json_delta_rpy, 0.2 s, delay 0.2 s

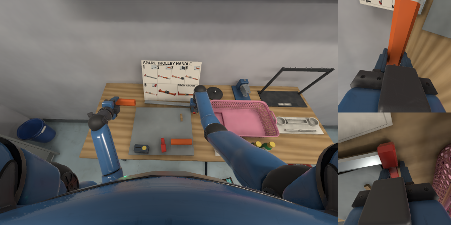R 615 -190 14, -1 -3 -100, -10 -99 3, 31. L 531 312 233, 86 1 -51, -51 3 -86, 38. Base. Head 1 59. Camera 98 1 847, 51 1 -86, 1 -100 0

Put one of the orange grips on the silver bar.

{"right": {"position": {"x": 0.1, "y": 0.2, "z": 1.1}, "grip": 0.00}, "left": {"grip": 0.31}}
